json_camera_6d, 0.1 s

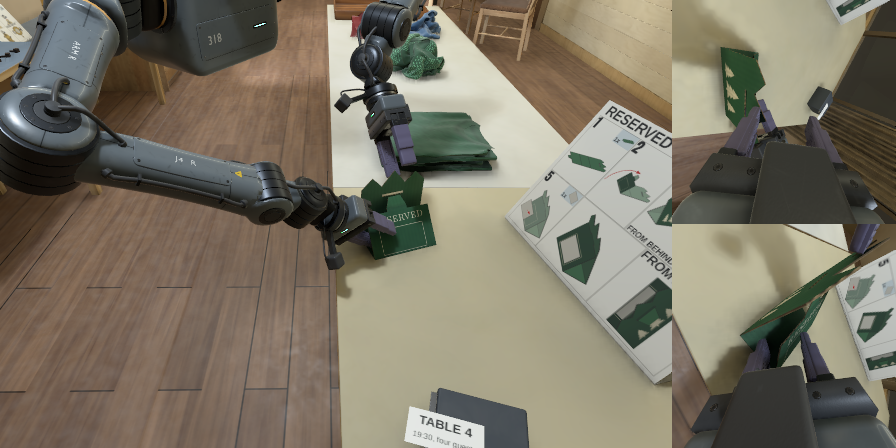R 86 20 848, 69 27 67, 70 -46 -55, 45. L 122 -113 809, 25 96 -12, 25 -18 -95, 66. Base. Camera 580, 2 -78 -63
{"right": {"position": [0.086, 0.020, 0.848], "rotation": [-0.163, -0.847, 0.506, 0.701, -0.460, -0.546], "gripper": 0.045}, "left": {"position": [0.122, -0.113, 0.809], "rotation": [0.937, -0.206, 0.282, 0.247, -0.181, -0.952], "gripper": 0.066}, "base": [0.000, 0.000, 0.000]}

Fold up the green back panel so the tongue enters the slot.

{"right": {"position": [0.086, 0.026, 0.851], "rotation": [-0.128, -0.866, 0.484, 0.708, -0.421, -0.567], "gripper": 0.046}, "left": {"position": [0.128, -0.102, 0.796], "rotation": [0.937, -0.204, 0.282, 0.247, -0.182, -0.952], "gripper": 0.066}, "base": [0.000, 0.000, 0.000]}
